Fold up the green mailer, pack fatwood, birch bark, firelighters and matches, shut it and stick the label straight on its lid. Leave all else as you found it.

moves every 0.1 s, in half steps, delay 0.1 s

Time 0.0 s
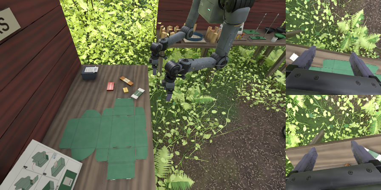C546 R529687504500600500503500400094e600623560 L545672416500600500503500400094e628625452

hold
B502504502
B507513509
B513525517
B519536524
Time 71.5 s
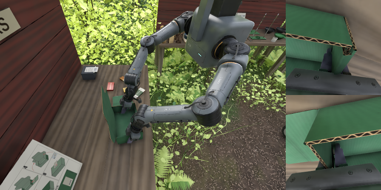C546 R467713411465593490526499403014e513615481 L483713354468594492524500403014e565609334

hold
hold
hold
L505502505500500500500
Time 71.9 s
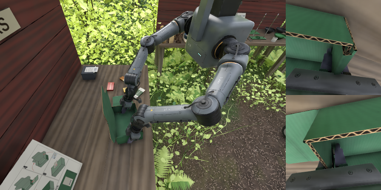C546 R467713411465593490526499403014e513615481 L483713354468594492524500403013e565609334

hold
L500504502499500504507
hold
hold
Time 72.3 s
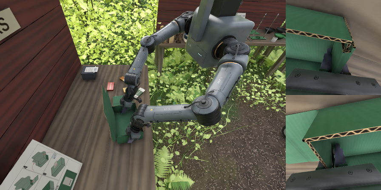C546 R468713411466593490526499403014e513615481 L483712354469595493524500403013e565609334

L502500500500500500500
hold
hold
hold
L500502500500500500514
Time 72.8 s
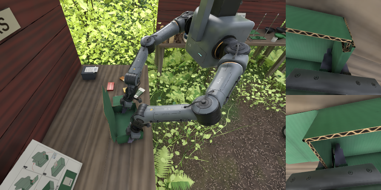C546 R468713412466593490526499403014e513615481 L483712354470595493524500403013e565609334

hold
hold
hold
L500506500499500504500
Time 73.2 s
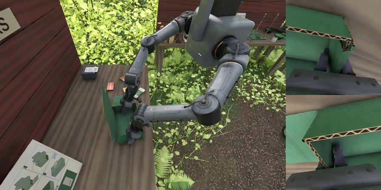C546 R468713411466593490526499403014e513615481 L483712354470595493524501403028e565609334

L500512502497500506500
L499512504497500504500
L495500507
L493492507500500502496
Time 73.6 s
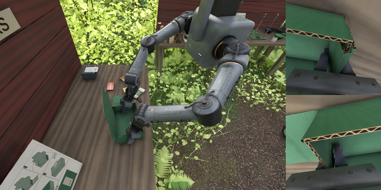C546 R468713411466593490526499403014e513615481 L483712354468594492524500403028e565609334

L494490501
L499490494498500502492
L502488490
L503490492
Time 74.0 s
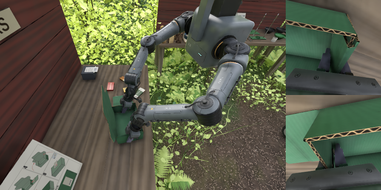C546 R468713412466593490526499403014e513615481 L482709354467594492524500403020e565608333

hold
hold
L500500498500500500480
hold
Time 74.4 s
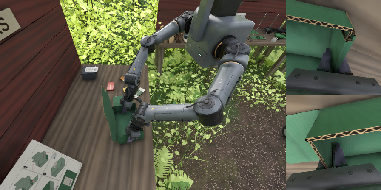C546 R468713412466593490526499403014e513615481 L482709354467594492524500403013e566608333

hold
hold
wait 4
L497500504
hold
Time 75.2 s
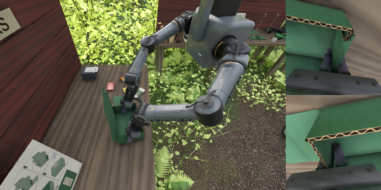C546 R468713412466593490526499403014e513615481 L482709353467594491524499403013e566608333

hold
hold
hold
L504512501
L508524503
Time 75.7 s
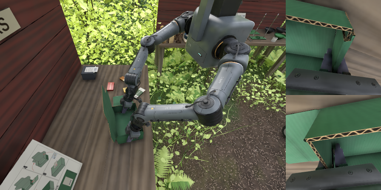C546 R468713411466593490526499403014e513615481 L482710354466594492524500403013e566608333

L512530502
L515544504
L519556505500500498500
L523560506
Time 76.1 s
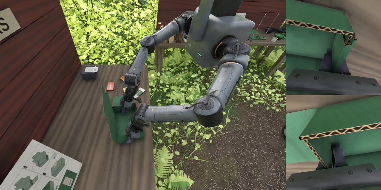C546 R467713411466593490526499403014e513615481 L482711354465593492524500403014e566610333

L523554506
hold
hold
hold
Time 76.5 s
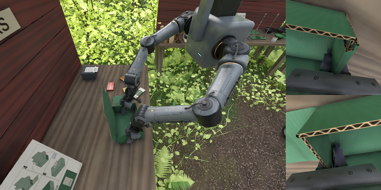C546 R467713411465593490526499403014e513615481 L482712354466594492524500403013e566610334

L521548505500500498507
hold
hold
L521548505
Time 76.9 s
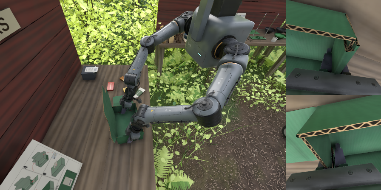C546 R467713411465593490526499403014e513615481 L482713354468595492524500403014e565610334

L519544505499502504507
hold
hold
hold
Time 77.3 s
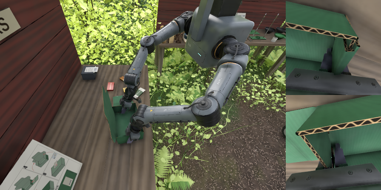C546 R467713411465593490526499403014e513615481 L483713354469595492524500403014e565610334

hold
L507504505500500500500
hold
hold
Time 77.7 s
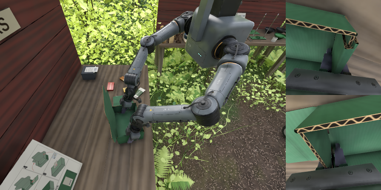C546 R468713412466593490526499403014e513615481 L483712355470595493524501403014e565610334

hold
hold
L502500500500500500500
hold
hold
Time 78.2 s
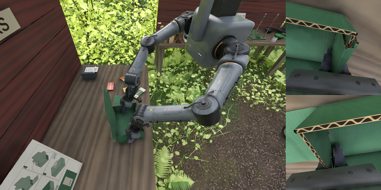C546 R468713412466593490526499403014e513615481 L483712355470595493524500403014e565610335

hold
L500502500500500500526
hold
hold
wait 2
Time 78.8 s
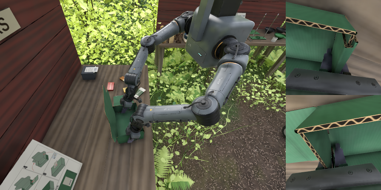C546 R468713412466593490526499403014e513615481 L483712355471595493524500403021e565610335

hold
L500504500500500502500
L500510500497500506500
L501518496497500508500
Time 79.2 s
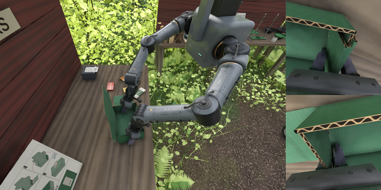C546 R468713411466593490526499403014e513615481 L483712354469595493524501403040e565610334

L499510496
L495496495
L493494495
hold
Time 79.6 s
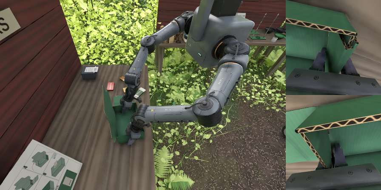C546 R468713412466593490526499403014e513615481 L482711354467594492524500403040e566610334

L500500498
hold
hold
hold
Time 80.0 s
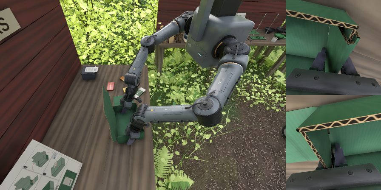C546 R468713412466593490526499403014e513615481 L482711354467594492524500403040e566610334

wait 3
R499504506
R498506510500502502500
R496498512499504504500
R494490509 L502502498
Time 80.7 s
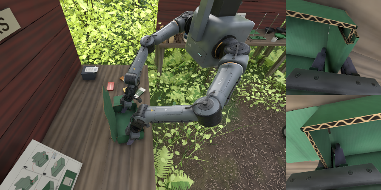C546 R467713413465593491525500403014e512615483 L482711354467594492524500403040e566610334

hold
R496496499
R498498498
R498498500500500502486 L500500500
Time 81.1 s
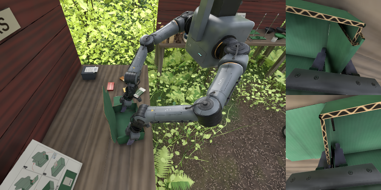C546 R467712414464593491524500403014e511614484 L482711353467594492524500403040e566610334

hold
R500500500
hold
hold
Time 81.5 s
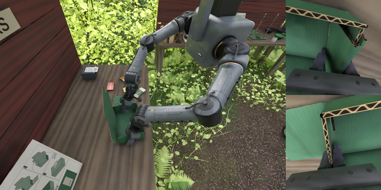C546 R467711413464593490525499403007e511614484 L482711353467594492524500403040e566610334

hold
hold
R502506502
R503510505
